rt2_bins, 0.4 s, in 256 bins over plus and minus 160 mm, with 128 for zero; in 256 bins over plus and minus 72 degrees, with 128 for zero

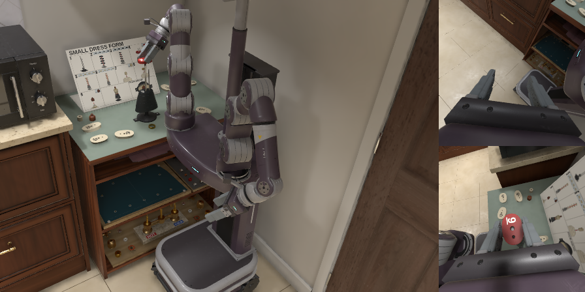R 69 -474 1109, 68 2 -74, 0 -100 -3, 42. L 251 331 939, 42 -58 -70, -82 -58 -1, 69. Base. Camera 872 1086 1884, -52 -63 -58, -80 59 7

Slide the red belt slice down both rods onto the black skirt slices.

0 128 128 120 128 129 127 167 128 128 128 128 128 128 67 128 128 128
